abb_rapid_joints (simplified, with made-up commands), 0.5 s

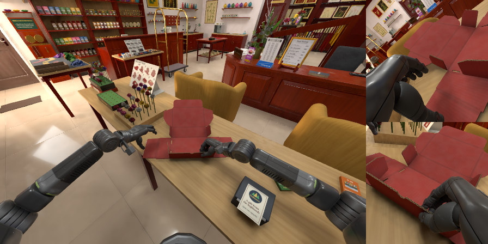R joints 45 46 -60 106 51 -40 44, 487 -88 860, -1 47 -88, 94 30 15, 0, tips 16 40 124, 20 53 124, 4 50 123, -12 47 120, -28 51 110. L joints 33 50 -36 107 54 -42 4, 535 199 905, 31 -20 -93, -78 51 -37, 84, tips 15 3 125, 21 -96 126, 4 -96 126, -12 -96 122, -27 -94 107. Torso joints 298. Base. Head 2 38. Camera 96 3 1399, 77 2 -64, 3 -100 0
T_ROB_R: MoveAbsJ [45.1,46.2,-59.7,106.5,51.1,-40.3,44.0], v10, fine, tool0;
T_ROB_R: g_MoveTo 0.0;
T_ROB_R: Set_thumb [15.6,39.9,123.9];
T_ROB_R: Set_index [19.9,53.0,124.5];
T_ROB_R: Set_middle [3.6,50.2,123.2];
T_ROB_R: Set_ring [-12.2,47.4,120.0];
T_ROB_R: Set_little [-27.7,50.8,109.6];
T_ROB_L: MoveAbsJ [33.4,50.1,-35.8,106.6,54.4,-42.3,4.4], v10, fine, tool0;
T_ROB_L: g_MoveTo 83.8;
T_ROB_L: Set_thumb [14.7,2.9,124.5];
T_ROB_L: Set_index [20.8,-95.9,125.7];
T_ROB_L: Set_middle [3.9,-95.9,125.6];
T_ROB_L: Set_ring [-12.3,-96.2,121.6];
T_ROB_L: Set_little [-26.7,-93.8,107.4];
Set_torso [298.1];
Set_base [0.0,0.0,0.0];
Set_head [1.7,37.7];

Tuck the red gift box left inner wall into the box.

T_ROB_R: MoveAbsJ [45.5,46.4,-60.2,106.4,51.3,-40.1,44.2], v10, fine, tool0;
T_ROB_R: Set_thumb [10.6,68.9,108.9];
T_ROB_R: Set_index [19.7,38.7,118.0];
T_ROB_R: Set_middle [4.7,41.9,118.6];
T_ROB_R: Set_ring [-11.9,45.8,119.1];
T_ROB_L: MoveAbsJ [37.2,52.9,-39.0,102.0,67.1,-44.9,-7.4], v50, fine, tool0;
T_ROB_L: g_MoveTo 69.0;
T_ROB_L: Set_thumb [14.7,-7.1,124.5];
T_ROB_L: Set_index [20.8,-86.9,125.7];
T_ROB_L: Set_middle [3.9,-85.9,125.6];
T_ROB_L: Set_ring [-12.3,-86.2,121.6];
T_ROB_L: Set_little [-27.7,-87.8,109.4];
Set_base [-0.2,-0.1,0.0];
